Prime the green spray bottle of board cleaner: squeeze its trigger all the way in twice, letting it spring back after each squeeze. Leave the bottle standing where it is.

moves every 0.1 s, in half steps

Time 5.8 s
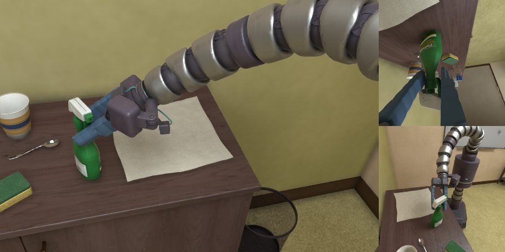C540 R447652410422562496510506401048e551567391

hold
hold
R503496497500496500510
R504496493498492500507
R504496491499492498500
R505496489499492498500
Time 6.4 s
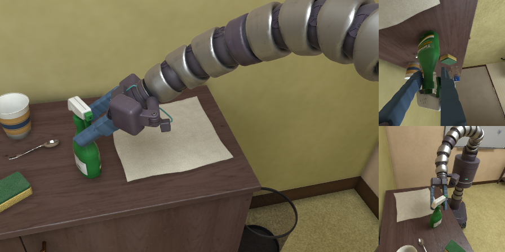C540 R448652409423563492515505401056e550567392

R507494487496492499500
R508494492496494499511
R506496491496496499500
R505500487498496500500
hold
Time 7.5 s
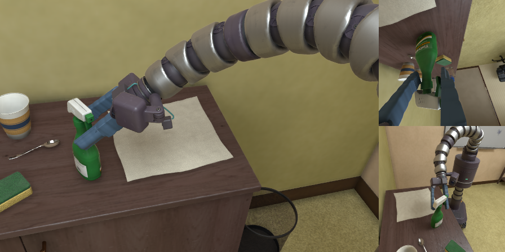C540 R449651407425564484523502403060e550567393

R499494504502496500500
R495498505503506503490
R491500510503512503490
R493500511503512503490
R498500508503508503490
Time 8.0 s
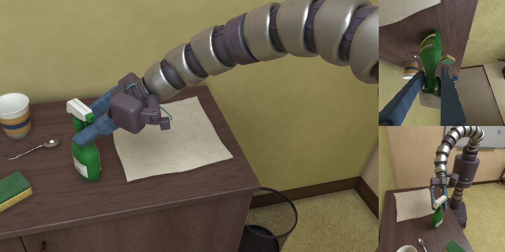C540 R447651409423563490517505402048e549567392

R500500500502504500500
hold
hold
R504500499498496501510
R505500495498494500507
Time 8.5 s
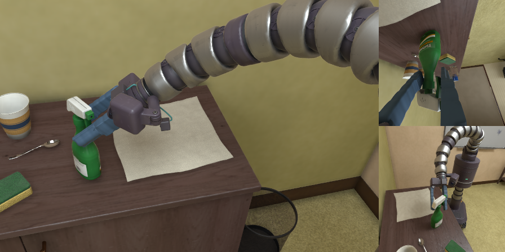C540 R448652409423563490517505402058e550568392

R506500493498492500500
R507498489498492500500
R509496490497492497500
R507494489497492497511
R507496489
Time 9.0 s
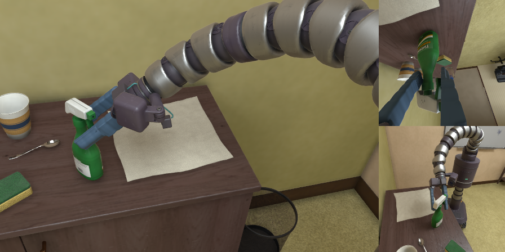C540 R449652407425564483524503403065e549568393

R507498489498498500500
R506498493498498500500
R503496497
hold
hold
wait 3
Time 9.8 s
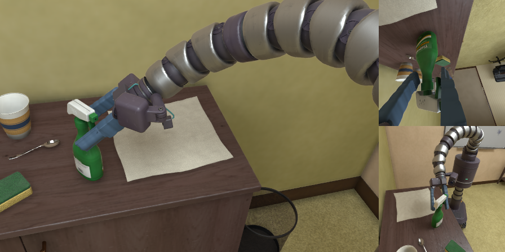C540 R450652406425564482525502403067e549568394

R516496492500486500508
R531492489500474500516
R543476500500482500500
R550458508500492500519
R560440515
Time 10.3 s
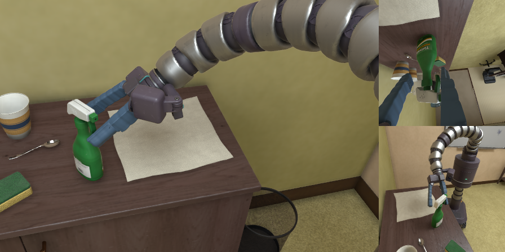C540 R458648407428564474536503407093e555565398

R571434521498498500523
R569432523
R560446517e556456524
R543460510
R531472509
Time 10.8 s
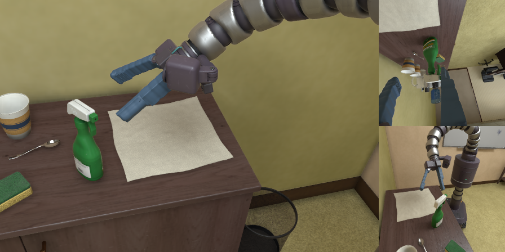C540 R474634412428564474536503407116e572553404

R514484501
hold
hold
hold
hold
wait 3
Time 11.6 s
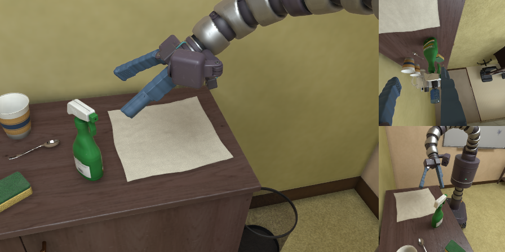C540 R476632413428564473537502407116e574552405

R503496497
hold
hold
hold
hold
hold
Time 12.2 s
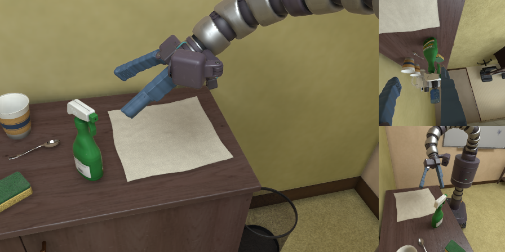C540 R476632413428564473537502407116e574552405

hold
hold
hold
hold
hold
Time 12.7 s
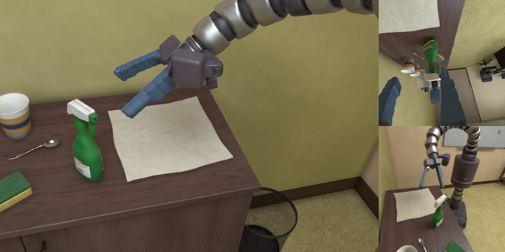C540 R476632413428564473537502407116e574552405

done
